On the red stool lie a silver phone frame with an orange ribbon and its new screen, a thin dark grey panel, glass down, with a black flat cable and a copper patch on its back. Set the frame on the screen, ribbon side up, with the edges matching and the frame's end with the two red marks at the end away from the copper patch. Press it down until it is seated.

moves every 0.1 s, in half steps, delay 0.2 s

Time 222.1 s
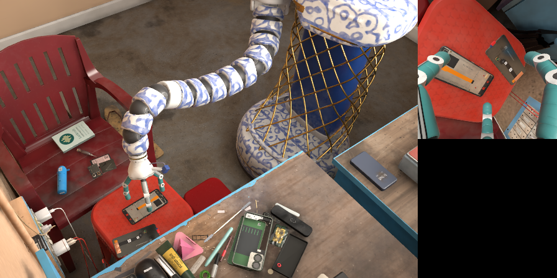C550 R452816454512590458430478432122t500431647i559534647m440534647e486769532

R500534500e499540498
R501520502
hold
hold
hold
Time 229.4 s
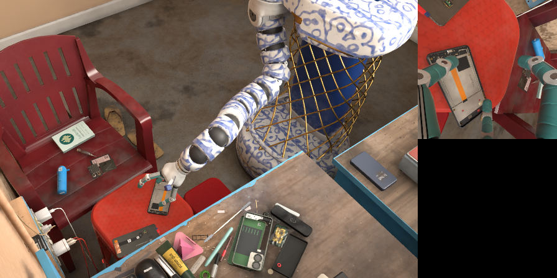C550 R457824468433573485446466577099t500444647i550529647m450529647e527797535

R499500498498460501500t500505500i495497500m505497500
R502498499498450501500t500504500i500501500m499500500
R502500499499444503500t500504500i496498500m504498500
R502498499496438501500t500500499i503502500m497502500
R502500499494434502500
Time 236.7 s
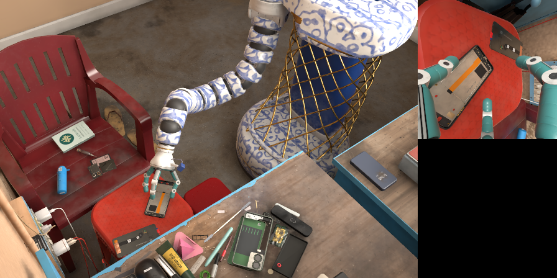C550 R460825466484567427408463485096t500444647i549528647m452528646e482815571

hold
hold
R500504500
R501510502
R501518502502500499500
R501522502
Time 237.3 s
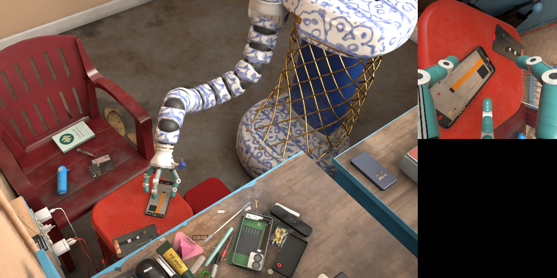C550 R460826467486567427409463484096t500444647i549528647m452528646e482816572

R503522501
R503520501
R502514499
R502510499t500506500i495498500m505497500
R502508499t500513500i490495500m511494500
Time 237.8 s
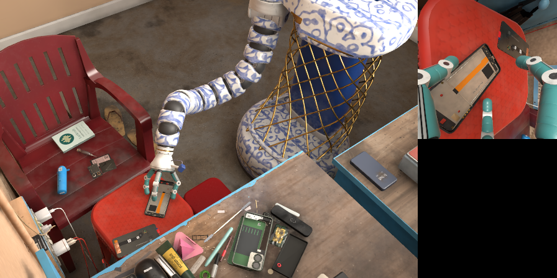C550 R460830467486567427408463483096t500444647i549528647m452528646e483818573

R503506501i490495500m511494500
R502506499t500510500i490494500m509495500
R502506499t500503499i495497499
Rt500504499i494496499m507495499
R500506500m507494499
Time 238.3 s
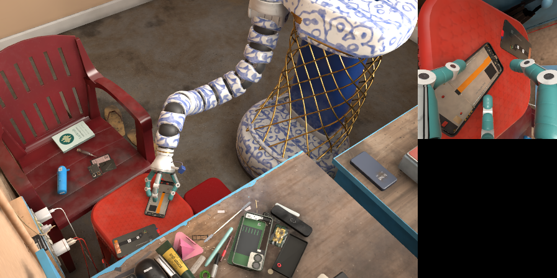C550 R461832467486567427408463483074t500456647i539523647m461524647e483819573

hold
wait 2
R502500499
R501496497
R498486494501502502500
R497476491499508503500
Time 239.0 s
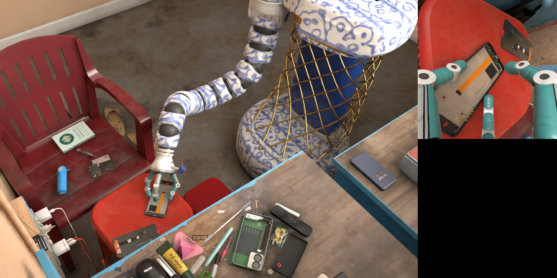C550 R461832467486567427408464484069t500457646i533519646m462525647e483820573

R491470482499522503500
R486470473501538502500
R477472461500552500500
R471472451500560500500
R466476442498564501500
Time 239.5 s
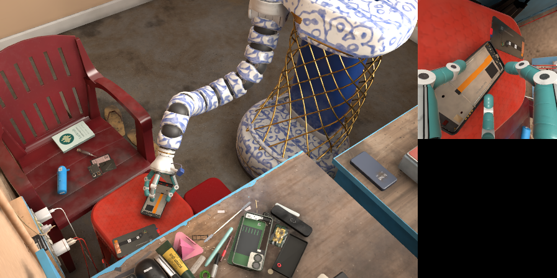C550 R457827463473567431407463501069t500456646i533519646m463524647e488815566

R463480439499566503500
R462488437501566502500e605480357
R465490438501562502500e607480345
R469492439501554502500
R470496443501546502500
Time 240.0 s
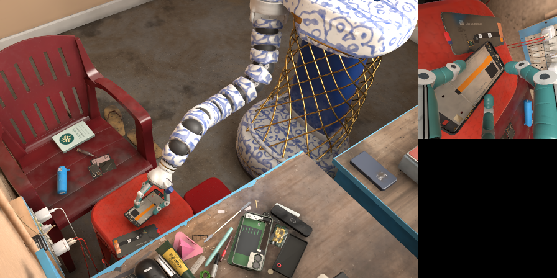C550 R449824452448567448415464538069t500456646i533519646m463524647e501810547

R474496446501540504500
R476500453501534502500e556442405
R481498460501526502500e542444423
R484498468501520502500e527452441
R490500478501512502500e520460461
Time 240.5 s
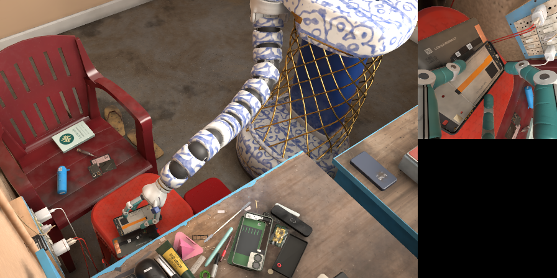C550 R441824440434568468432463564069t500456646i533519646m463524647e520798517

R495496487e509476479
hold
hold
hold
hold
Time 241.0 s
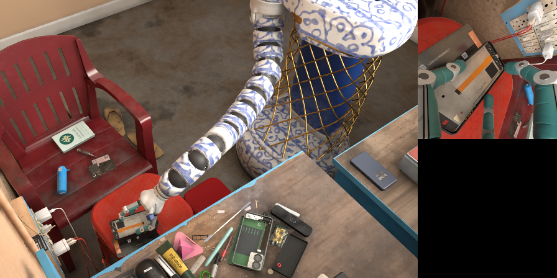C550 R440824437432567472436463567069t500456646i533519646m463524647e522792512

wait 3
R501500502
hold
hold
R501498502
hold
hold
R502498493
R503500484
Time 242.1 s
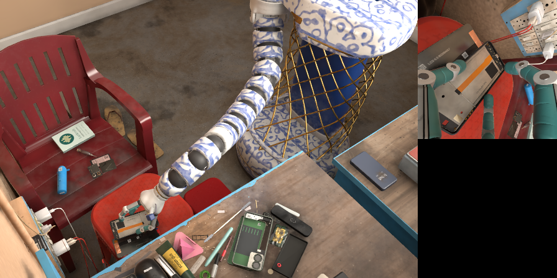C550 R440824437432567472436463567069t500456646i533519646m463524647e522793512

R505504473
R507506466499500498500
R509506460
R508512463499500496500
R507512466499498496500
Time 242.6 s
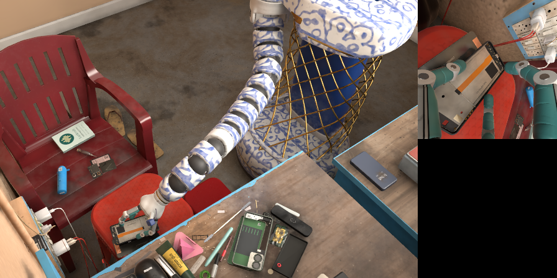C550 R441825432432568472436463567069t500456646i533519646m463524647e524789509

R507512472
R505514483
R503512490
R504508494
R501506497
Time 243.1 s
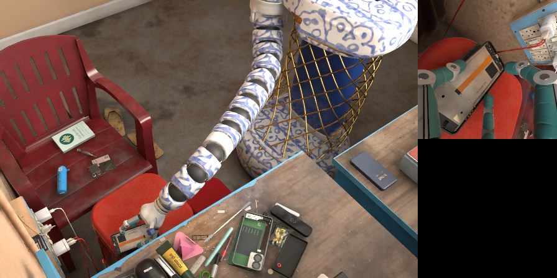C550 R442829426433569472435464567069t500456646i533519646m463524647e524781503

R500508500
R501506502
R501506502
R499504503
hold
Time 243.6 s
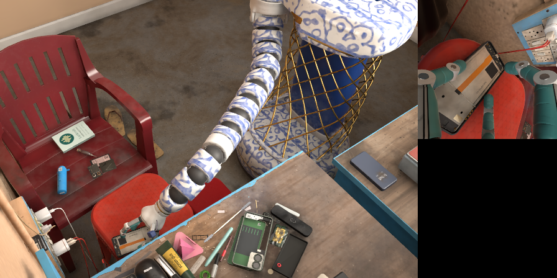C550 R442831426433569471435465567069t500456646i533519646m463524647e523782503

hold
R501502502
R501504502500502500500
R503508501500506500500
R503512501500508500500
R503516503500508500500
